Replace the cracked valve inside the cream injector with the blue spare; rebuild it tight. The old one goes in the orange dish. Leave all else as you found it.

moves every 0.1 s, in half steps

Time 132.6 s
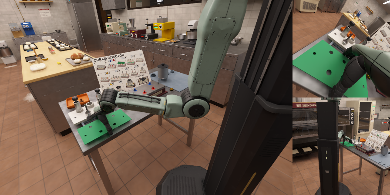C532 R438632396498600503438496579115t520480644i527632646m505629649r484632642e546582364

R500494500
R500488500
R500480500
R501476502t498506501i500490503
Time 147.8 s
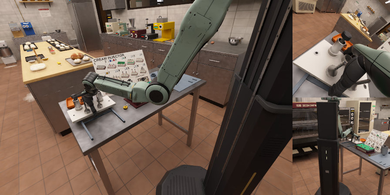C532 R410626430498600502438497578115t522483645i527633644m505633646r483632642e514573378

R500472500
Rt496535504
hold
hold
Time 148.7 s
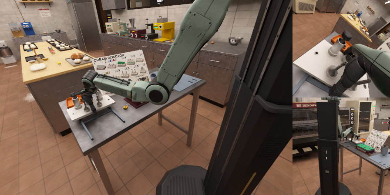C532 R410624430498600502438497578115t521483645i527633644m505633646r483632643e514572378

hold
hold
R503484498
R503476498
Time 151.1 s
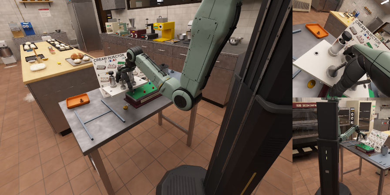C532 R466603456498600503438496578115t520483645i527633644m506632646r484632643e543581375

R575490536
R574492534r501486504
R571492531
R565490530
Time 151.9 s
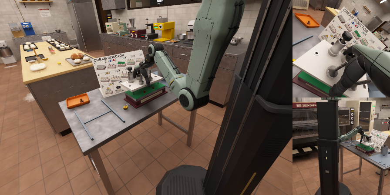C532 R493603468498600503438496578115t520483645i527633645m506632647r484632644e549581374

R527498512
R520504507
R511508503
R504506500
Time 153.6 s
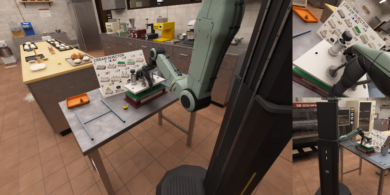C532 R496609470500600505438496579115t520483645i527633645m506632647r484632644e551582372

R502498496
R503500498
R502502499
R501502497
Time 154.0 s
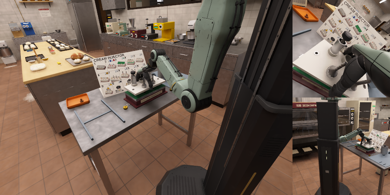C532 R496611470500600505438496579115t520483645i527633645m506632647r484632644e551582371

R501500497
R501498497t495531504i500477506m500487502r501484504
R500494500
hold
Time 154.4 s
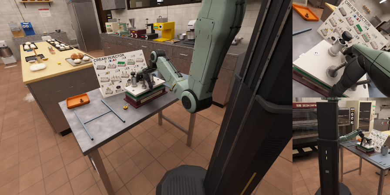C532 R496612470500600505438496579115t520482645i527632645m506632647r484631644e551582370

hold
hold
R501494497
R501498497
R501500497
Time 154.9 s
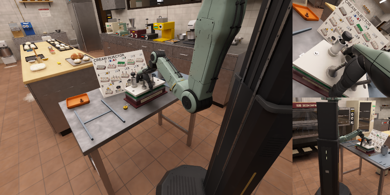C532 R496613470500600505438496579115t520482645i527632645m506632647r484631644e551582370

R502500499
R500496500
hold
R499492498
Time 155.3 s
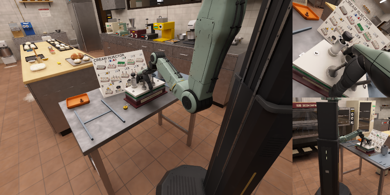C532 R496614470500600505438496579115t520482645i527632645m506632647r484631644e551582370

R502492495
R502492496
R504492500
R502496499
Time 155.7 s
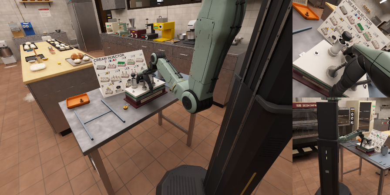C532 R496615470500600505438496578115t520482645i527632645m506632647r484631644e552582370

R499498498
R499500498
R501500497
R501502497
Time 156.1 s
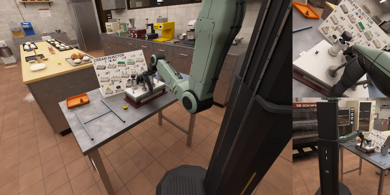C532 R496617470500600505438496579115t520482645i527632645m506632647r484631644e552582369

R502500499
Rm500488501r501486503
hold
hold
R502506499t498516503i500489503m500494500r500493502
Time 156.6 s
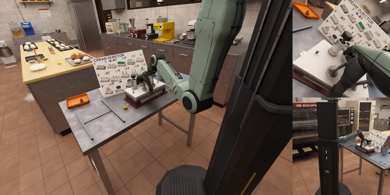C532 R496617470500600505438496579115t520482645i527632645m506632647r484631644e552582369

Rt500499500i500500501m500500501r500500501
Ri500501500m500501500r500501500
Rt500499500
Rt500501499i500500499m500500498r500500499
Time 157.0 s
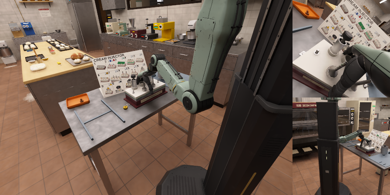C532 R496617470500600506438495578115t520478644i527634644m506633647r484633644e552582369

Rt500501499m500501498r500501499
R501504497t499497497i500505496m500506496r500505496
Rt499492494i500509492m500510493r500508493
Rt499490493i500508493m500508494r500508493
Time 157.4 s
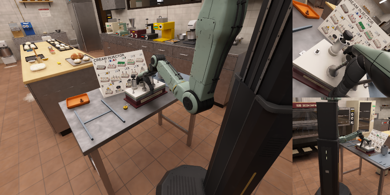C532 R496618470500600506438495578115t519473639i528641638m506641641r484639638e552582369

Rt496495496i500504497m500503497
Rt500498499i500499501
hold
R500490500i500499502
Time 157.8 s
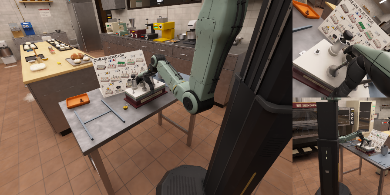C532 R496618470500600506438495579115t519471638i527641638m506642639r484642635e552582369

R500474500i500500501
R500458500
R500446500
R500432500
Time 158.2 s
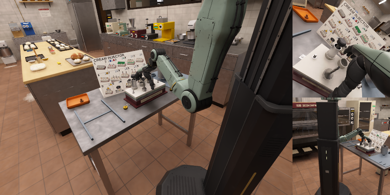C532 R496608470499600506438495579115t519471638i527642639m506642639r484643635e551582371

R500420500
R500414500
R498412501
R500422500
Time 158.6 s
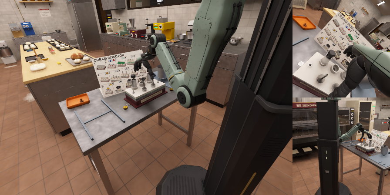C532 R496589470499600506438494579115t519471638i527642639m506642639r484643635e548581378

R500438500
R500460500
R500482500
hold
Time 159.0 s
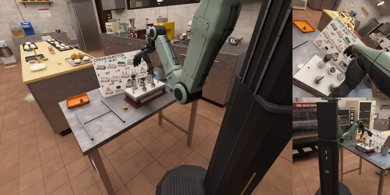C532 R496582470500600506438495579115t519471638i527642639m506642639r484643635e546579384

hold
hold
hold
R498502501
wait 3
Rt500500501i499499501m500498501
Rt500503503i497495504m499486503r500489503
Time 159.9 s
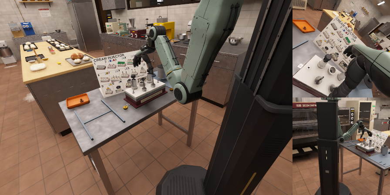C532 R496582470500600506438495579115t519471638i527642639m506642639r484643635e546579384

Rt502508506i495490507m500438492r499450503
R500500500t501513508i494486508m502420466r501415475
Rt501513507i495488506m503436451r503424447
Rm503472459r502460450
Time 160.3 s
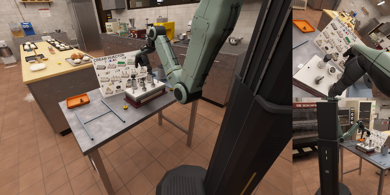C532 R496582470500600506438495579093t520482646i521628647m507560609r485557612e546579384

Rt499504502r502491470
Rm500498494r501499489
Rr500500494
Rr500500497
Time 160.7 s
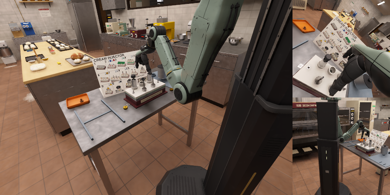C532 R496582470500600506438495579084t520486647i520625648m508553590r487548581e546579384

R492500491501498497500t500506502i500491502
R477500476503498494500t500509502i500488502
R460500458507498492500t500511501i500487501
R448498444509496488500t500509500i500489500
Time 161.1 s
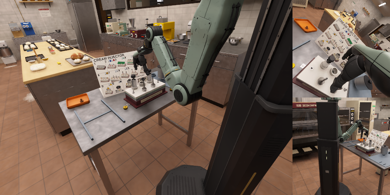C532 R492582465504600508437496578070t519494649i520613650m508553590r487548580e545580381

R440498435510496485500t500507500i500490500
R438500431510496485500t500504499i500490500
R438504431510496485500t500503498i500489500
R437510432510496485500t500506500i500489500
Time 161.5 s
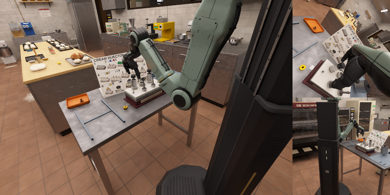C532 R479582451515597517435497576054t520503649i520600650m508553590r487548580e541580375

R436518431510494485500t500509500i500489500
R440538435508494486500t500511500i500490500
R446562441508496486500t500510500i500495500
R460584458506498490500t500510500i500496500
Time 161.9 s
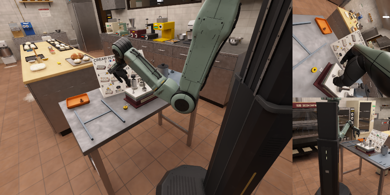C532 R466590437526593525432499573037t520514649i520588650m508552589r487548580e540581370

R477598476502498496500t500510500
R492598491t500501500
R499590498t501511498i502487497m500500498r500500498
R503574501t500502500i500499500m500500501r500500501
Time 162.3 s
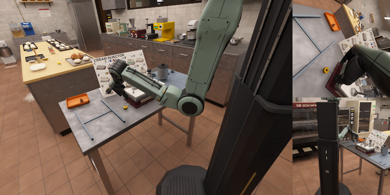C532 R463611434528592526431500573027t520522649i520583650m508552589r487548579e546582367

R503556501t500504500m500500501r500500501
R501532502m500500501r500500501
R500512500
Ri499501500
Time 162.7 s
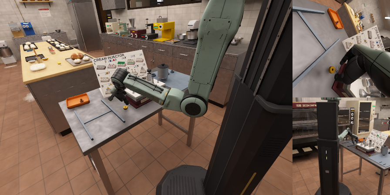C532 R463619434527593526431500573024t520526649i520585650m508552590r487548580e548582366

hold
R501500502
R501510502
R504524502
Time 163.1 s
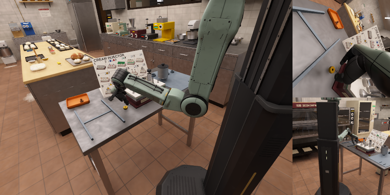C532 R463620434527593526431500573024t520526649i520585650m508552590r487548580e548582366

R504534502
R501536502
R500534500
R500528500
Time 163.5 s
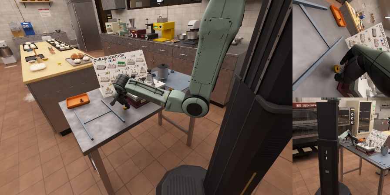C532 R463628434527593526431500573024t520526649i520585650m508552590r487548580e549582365

R502520499
R502512499
R500506500
hold
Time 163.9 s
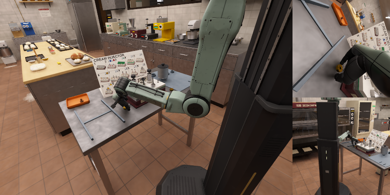C532 R463631434527593526431500573024t520526649i520585650m508552590r487548580e550582365

hold
Rt500503500i500496500
Rt500505500i501494500
Rt500505500i501494500
Rt500505500i501494500
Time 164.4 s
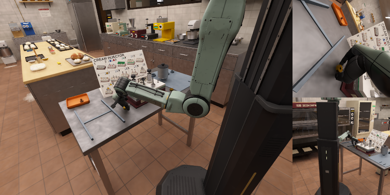C532 R463631435527593526431500573017t519531649i520580650m508552589r487548580e550582365

Rt500504500i501494500
Rt500504500i501494500
Rt500505500i501493500
Rt500503499i500495498
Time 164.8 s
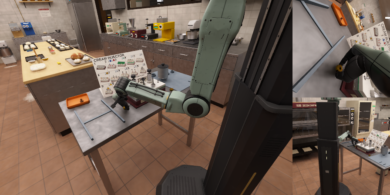C532 R463630435527593526431499573012t520534649i521577651m508552589r487548580e550582365

Rt500508498i501490497m500500497r500500497
Rt501512496i502486495m500500496r500500496
Rt501512497i502488497
Rt501512497i502487496m500500496r500500497
